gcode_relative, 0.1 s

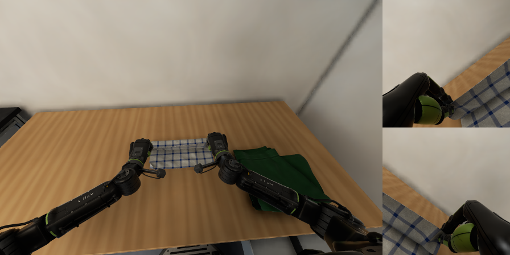R 517 -135 877, 59 3 -80, 80 4 60, 0, tips 15 40 125, 20 51 126, 7 47 125, -12 47 122, -28 49 109. L 515 142 872, 58 -5 -81, -81 6 -59, 0, tips 16 -42 125, 23 -51 126, 6 -47 126, -12 -47 122, -27 -49 110. Base. Head -6 46. Camera 102 -8 1418, 69 -7 -72, -10 -100 0

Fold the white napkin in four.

T1 G91 G1 X-4.0 Y-0.1 Z-2.5
T2 G91 G1 X-4.0 Y0.4 Z-2.6 A0.0 B0.0 C0.0 S0.5
